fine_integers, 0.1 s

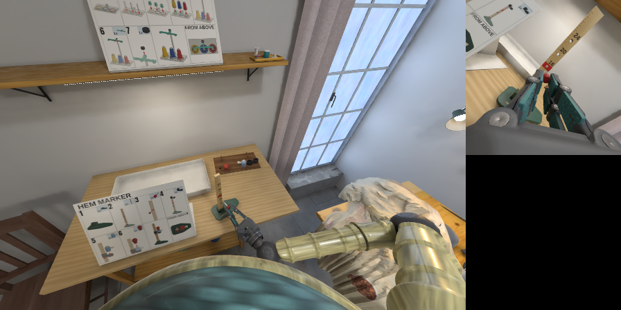R 491 48 144, 74 68 -5, 63 -65 42, 12. Camera 133 7 818, 74 7 -67, 9 -100 0
49074,4797,14408,-17757,-11912,-20082,1243

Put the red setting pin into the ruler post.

48902,5809,14858,-17853,-10481,-20401,0
